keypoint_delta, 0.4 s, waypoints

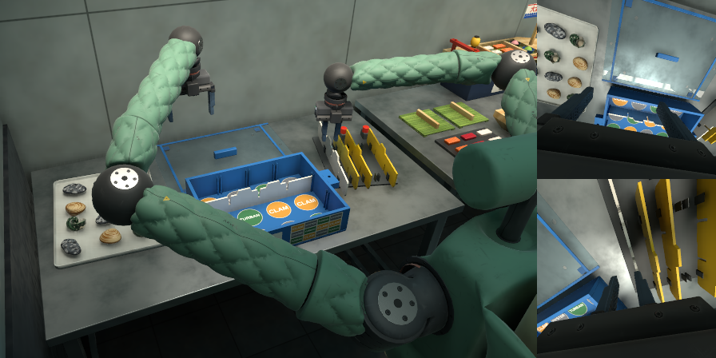R 229 805 1271, 0 100 0, 100 0 7, 28. L -198 675 1170, 0 100 0, 91 0 41, 110. Base. Camera 929, 2 61 79, 100 -4 0

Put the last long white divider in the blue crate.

R518516518501500497500500504 L500500500
